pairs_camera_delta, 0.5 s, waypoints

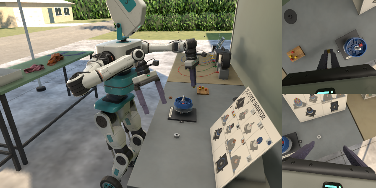R 71 59 951, 34 93 10, -67 32 -67, 126. L 344 -66 1279, 17 92 36, -56 40 -73, 13. Base. Camera 625, -3 -92 -40

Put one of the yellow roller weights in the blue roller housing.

R: position x=+0 y=+0 z=+0 rotation rx=+0.1 ry=+0.0 rz=+0.0 | L: position x=-59 y=+22 z=-120 rotation rx=+2.1 ry=+5.5 rz=+10.5 grip=-13 | base forward=+0 left=+0 turn_left=+0.0
